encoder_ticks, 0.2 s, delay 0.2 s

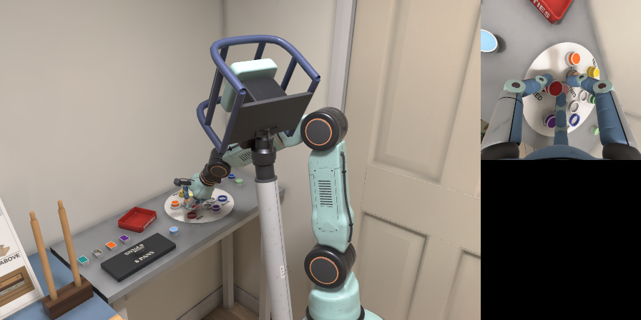R joints -31 -8 120 -37 22 99, 471 211 68, 59 19 -79, 65 -70 31, 28, tips 0 -23 147, 16 10 145, -20 12 146. Torso joints 16. Base. Camera -656 670 787, 78 -46 -42, -51 -86 0
1700,1959,3408,1630,2299,3177,28,0,-23,147,16,10,145,-20,12,146,16,0,0,2048

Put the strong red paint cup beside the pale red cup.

1700,1965,3418,1616,2281,3190,13,0,-21,146,16,9,145,-17,7,144,16,0,0,2048
